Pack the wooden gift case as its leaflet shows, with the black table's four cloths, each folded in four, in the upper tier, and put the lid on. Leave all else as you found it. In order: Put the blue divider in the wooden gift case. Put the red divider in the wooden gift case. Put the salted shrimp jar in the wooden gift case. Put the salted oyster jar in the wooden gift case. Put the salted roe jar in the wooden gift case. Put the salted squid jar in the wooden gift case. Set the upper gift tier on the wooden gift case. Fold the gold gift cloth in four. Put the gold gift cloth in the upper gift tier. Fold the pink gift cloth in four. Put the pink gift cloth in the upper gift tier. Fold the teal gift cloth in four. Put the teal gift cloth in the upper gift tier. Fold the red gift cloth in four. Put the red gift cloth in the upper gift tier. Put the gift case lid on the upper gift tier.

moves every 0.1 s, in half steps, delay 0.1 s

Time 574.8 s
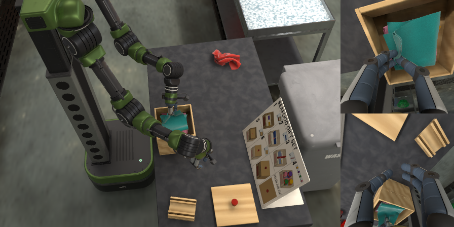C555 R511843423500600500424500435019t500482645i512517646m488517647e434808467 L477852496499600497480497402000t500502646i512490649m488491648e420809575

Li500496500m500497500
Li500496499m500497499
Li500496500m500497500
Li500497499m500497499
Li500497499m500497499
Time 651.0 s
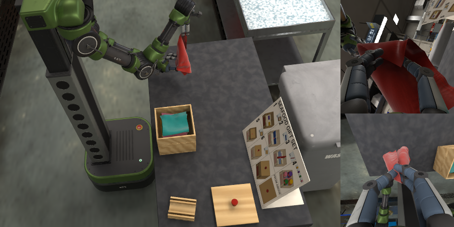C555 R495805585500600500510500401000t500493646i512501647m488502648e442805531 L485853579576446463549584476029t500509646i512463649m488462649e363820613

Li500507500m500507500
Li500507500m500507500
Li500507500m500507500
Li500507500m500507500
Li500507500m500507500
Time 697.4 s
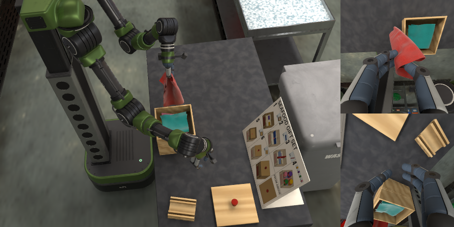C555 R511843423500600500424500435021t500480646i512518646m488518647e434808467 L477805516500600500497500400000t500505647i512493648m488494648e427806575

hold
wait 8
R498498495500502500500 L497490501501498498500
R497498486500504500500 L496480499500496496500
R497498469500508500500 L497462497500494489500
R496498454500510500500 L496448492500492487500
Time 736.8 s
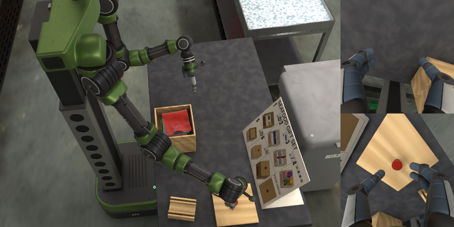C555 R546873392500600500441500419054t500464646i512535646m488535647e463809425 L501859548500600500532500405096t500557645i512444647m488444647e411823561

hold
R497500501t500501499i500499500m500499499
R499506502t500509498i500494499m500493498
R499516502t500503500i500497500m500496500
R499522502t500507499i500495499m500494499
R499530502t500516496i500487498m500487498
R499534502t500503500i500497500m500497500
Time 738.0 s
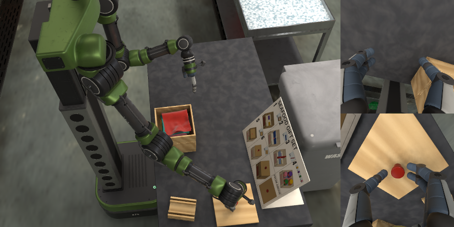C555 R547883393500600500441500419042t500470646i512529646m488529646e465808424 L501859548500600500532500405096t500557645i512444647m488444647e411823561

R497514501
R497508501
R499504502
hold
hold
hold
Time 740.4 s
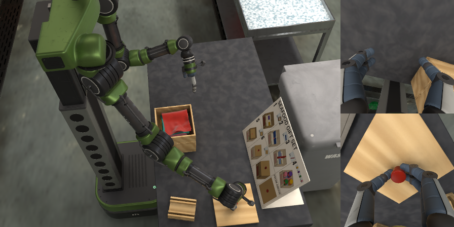C555 R547886393500600500441500419013t500485645i512515646m488515646e466807423 L500859549500600500532500405096t500557645i512444647m488444647e411823561

hold
Ri500480491
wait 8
R496496500 L497496501
R496486500e503484497 L497486501e502486501
R497468501e503466497 L497468501e502470501
R500448500e503450497 L497452501e504454501
R500434500e503446499 L497438501e506448500
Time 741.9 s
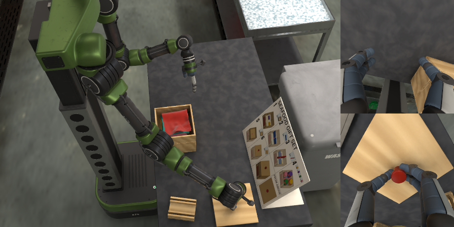C555 R547884393500600500441500419011t500486644i512513646m488514646e466806423 L501857548500600500532500405096t500557645i512444647m488444647e411821561

R497430501t500524488m500480491e500446500 L497436501e506446500
R497432501e500446500 L499438502e506446500
R497440503e503444499 L497444501e504446501
R499444502e503444499 L497446501e502446501
R499444502e503444499 L497446501e502446501
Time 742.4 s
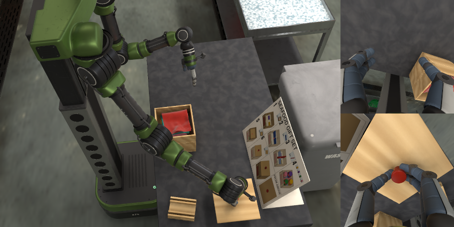C555 R547871392500600500441500419011t500486644i512513646m488514646e465794423 L501844548500600500532500405096t500557645i512444647m488444647e411809561

R499442502e503444499 L497446503e502446501
R497444503e503444499 L497446503e502446501
R497448503e503444497 L497450503e502446501
R497458503e506444496 L497462501e500450500
R497474501 L497478501
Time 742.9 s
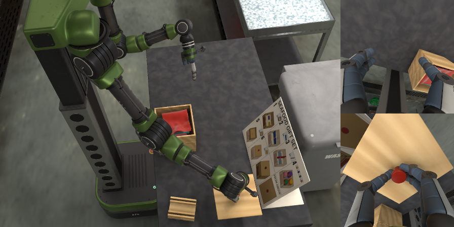C555 R547861393500600500441500419011t500486644i512513646m488514646e465783423 L501834548500600500532500405096t500557645i512444647m488444647e411798561

hold
hold
hold
hold
R493492506
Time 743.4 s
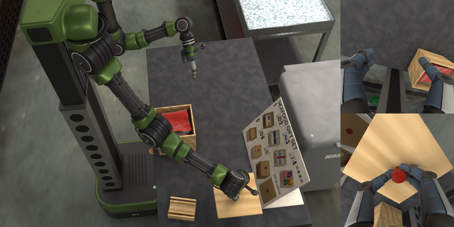C555 R547857392500600500441500419011t500486644i512513646m488514646e466778423 L501830548500600500532500405096t500557645i512444647m488444647e410794561

R489486513
R483478524m500479490
R477470532
R469460544
R461454554
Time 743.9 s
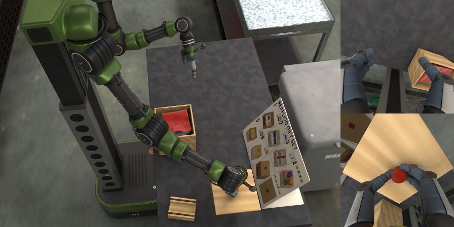C555 R544854396500600500441500419011t500486644i512513646m488514646e462781426 L501830548500600500532500405096t500557645i512444647m488444647e410794561

R454450562
R452450566499498502500
R450456567
R447462568
R444472571
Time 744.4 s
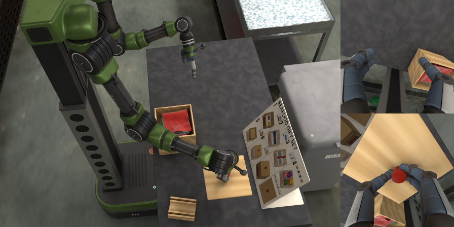C555 R536845408500600499442499419011t500486644i512513646m488514646e450788436 L500830548500600500532500405096t500557645i512444647m488444647e411794561

R443478573
R441484574
R441488574
R441490574
R441490574500500500500
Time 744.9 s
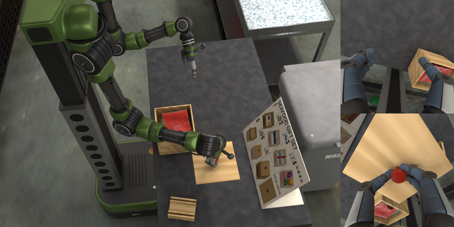C555 R524841425499600499442499419011t500486644i512513646m488514646e436793445 L500830548500600500532500405096t500557645i512444647m488444647e411794561

R441490574
R440490576
R441490574
R439490573499500502500
R439490573
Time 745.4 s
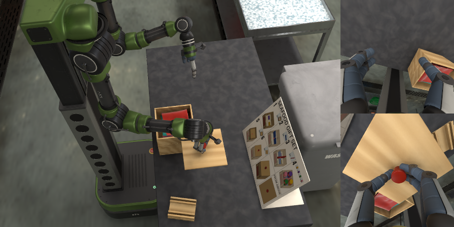C555 R513839440500600499442499419011t500486644i512513646m488514646e421794451 L500830549500600500532500405096t500557645i512444647m488444647e411794561

R441490572
R442492570
R446494565
R449498562
R453500559
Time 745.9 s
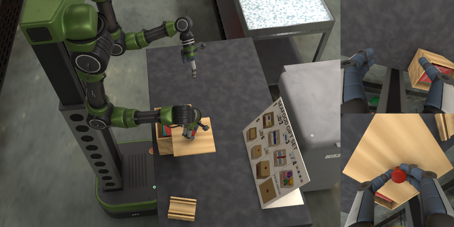C555 R500838457499600498442498419011t500486644i512513646m488514646e407793453 L500830549500600500532500405096t500557645i512444647m488444647e411794561

R456502556
R457502554
R457504552
R457504552
R457502552
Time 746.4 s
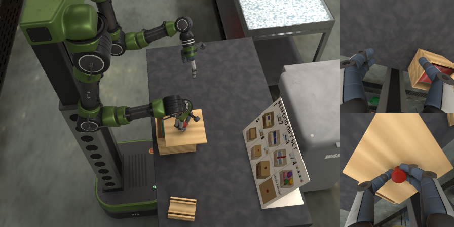C555 R492839468499600498442497419011t500486644i512513646m488514646e397790449 L500830549500600500532500405096t500557645i512444647m488444647e411794561

R457504552
R458502551
R459504549
R465502543
R470502536
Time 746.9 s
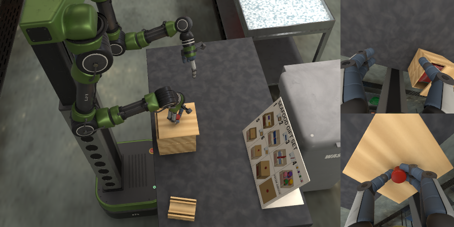C555 R483840480499600498442498419011t500486644i512513646m488514646e392788442 L501830549500600500532500405096t500557645i512444647m488444647e411794561

R478500526t500523489i500479490m500478489
R485500518
hold
R494498504
hold
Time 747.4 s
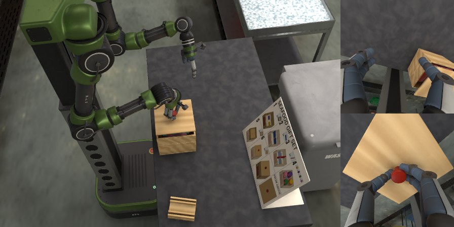C555 R480840485499600498442498419011t500486644i512513646m488514646e391788438 L500830549500600500532500405096t500557645i512444647m488444647e411794561

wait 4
R498500499
R499500497
hold
hold
hold
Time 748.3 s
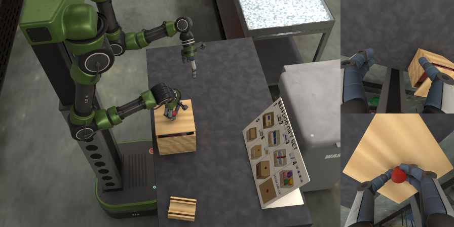C555 R480840484499600498442498419011t500486644i512513646m488514646e391788438 L500830549500600500532500405096t500557645i512444647m488444647e411794561

R498500499
R498502499
R498506499
R498508499
R497512501
R497514501
R497516501501498498500
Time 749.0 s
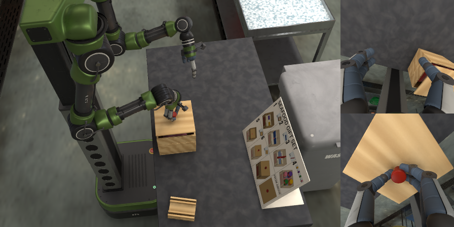C555 R480842484499600498442498419011t500486644i512513646m488514646e391788438 L500830549500600500532500405096t500557645i512444647m488444647e411794561

R498518499
R498516499
R498512499
R498508499
R498506499
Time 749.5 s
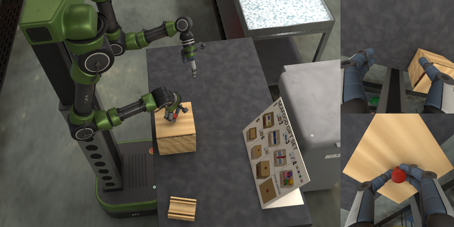C555 R480846484499600498442498418011t500486644i512513646m488514646e391787438 L500830549500600500532500405096t500557645i512444647m488444647e411794561

hold
hold
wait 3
R497500501
R497502501
R497502501500502500500
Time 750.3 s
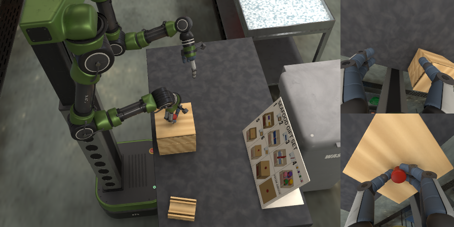C555 R480847484499600498442498418011t500486644i512513646m488514646e391787438 L500830549500600500532500405096t500557645i512444647m488444647e411794561

R497502501
R498502499
R498504499
R498504499
R497504501
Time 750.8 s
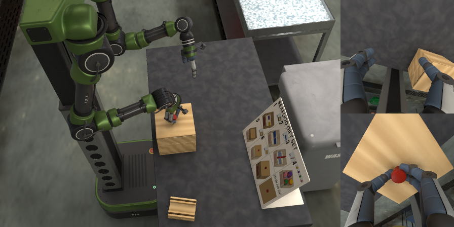C555 R480848485499600499442498419011t500486644i512513646m488514646e391787438 L500830549500600500532500405096t500557645i512444647m488444647e411794561

R497504501
R498504499
R498504499
hold
hold
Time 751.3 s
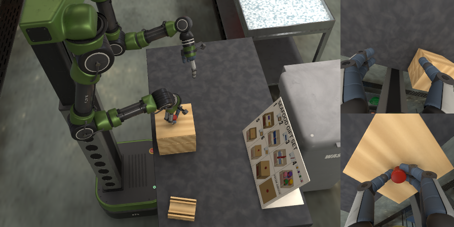C555 R480849485499600499442498419011t500486644i512513646m488514646e391787438 L500830549500600500532500405096t500557645i512444647m488444647e411794561

R498504499
R498506499
hold
R498508499
R498510499
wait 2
R498506499
R498502499
R498500499
R498498499
hold
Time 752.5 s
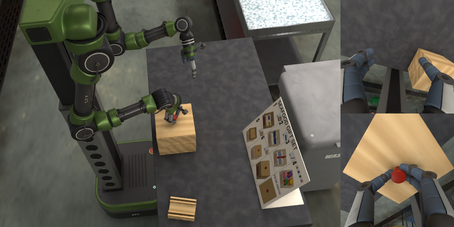C555 R480849485499600499442499419011t500486644i512513646m488514646e391788438 L500830549500600500532500405096t500557645i512444647m488444647e411794561

hold
R498500499t500517493i500484493m500483492
Rt500506498i500494498m500494498
Rt500499500i500501500m500501500
Rt500498500i500502500m500502500
Rt500497500i500503500m500503500
Rt500496500i500504500m500504500
Rt500486500i500514500m500513500
Rt500474500i500525499m500521500
Rt500471500i500528499
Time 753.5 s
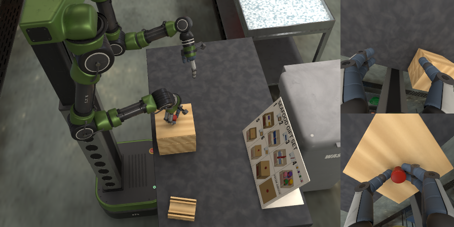C555 R480849485499600499442498419023t500480644i512519646m488521646e391787438 L500830549500600500532500405096t500557645i512444647m488444647e411794561

Rt500475499i500516499m500511500
Rt500484499i500503500
Rt500494500i500497501
Rt500507501m500502500
Rt500511502i500498501m500502501
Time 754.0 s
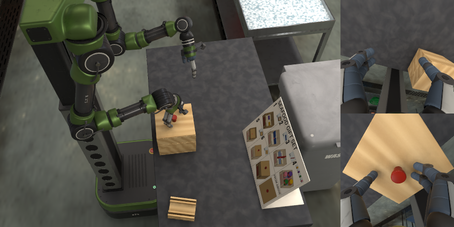C555 R480849485499600499442498419075t500447644i512541646m488537646e391788438 L500830549500600500532500405096t500557645i512444647m488444647e411794561

Rt500510501m500502501
Rt500510500i500492499m500493499
Rt500520497i500484497m500484497
Rt500525495i500481496m500480496
Rt500497501i500506501m500506501
